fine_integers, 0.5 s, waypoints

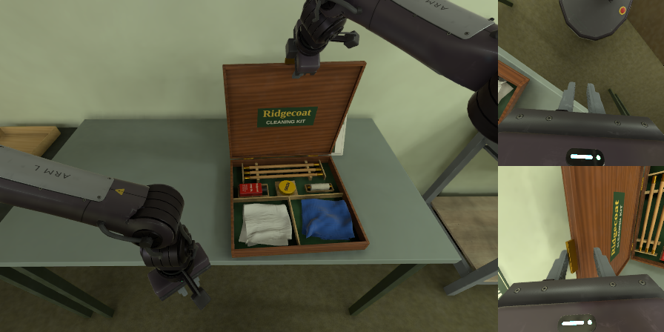R 785 -127 416, 70 4 -72, -72 -5 -70, 43. L 318 140 102, 0 0 -100, -60 80 0, 20. Base. Head 0 46. Camera 138 1 689, 69 0 -72, 0 -100 0
78464,-12723,41597,-18176,17048,-6930,4275,31770,13962,10193,9910,-29795,-10,1999,0,0,0,14,7985

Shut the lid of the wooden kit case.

66908,-13597,39352,-19328,18149,-5554,5213,31773,13877,10200,9913,-29793,-22,1999,-8,1,2,-12,7983
